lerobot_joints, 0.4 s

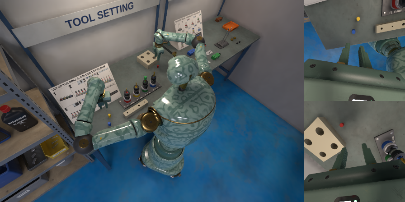R joints 118 42 -111 84 -107 102 -68, 552 -273 184, 0 0 -100, -96 26 0, 40. L joints 128 79 -99 126 154 -130 70, 353 354 242, 0 0 -100, -43 -90 0, 24. Torso joints 317. Base. Camera -184 490 1069, 39 -40 -83, -64 -76 7
{"right_j1.pos": 117.6, "right_j2.pos": 41.9, "right_j3.pos": -110.5, "right_j4.pos": 83.6, "right_j5.pos": -106.6, "right_j6.pos": 102.1, "right_j7.pos": -68.0, "right_grip.pos": 36, "left_j1.pos": 127.8, "left_j2.pos": 79.1, "left_j3.pos": -98.7, "left_j4.pos": 125.7, "left_j5.pos": 154.3, "left_j6.pos": -130.3, "left_j7.pos": 70.1, "left_grip.pos": 21, "t1.pos": 316.5, "forward.pos": 0.0, "left.pos": 0.0, "turn_left.pos": 0.0}

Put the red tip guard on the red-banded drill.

{"right_j1.pos": 105.7, "right_j2.pos": 42.4, "right_j3.pos": -109.3, "right_j4.pos": 71.8, "right_j5.pos": -108.5, "right_j6.pos": 94.2, "right_j7.pos": -44.5, "right_grip.pos": 36, "left_j1.pos": 127.8, "left_j2.pos": 79.1, "left_j3.pos": -98.7, "left_j4.pos": 125.7, "left_j5.pos": 154.3, "left_j6.pos": -130.4, "left_j7.pos": 70.1, "left_grip.pos": 21, "t1.pos": 316.5, "forward.pos": 0.0, "left.pos": 0.0, "turn_left.pos": 0.0}
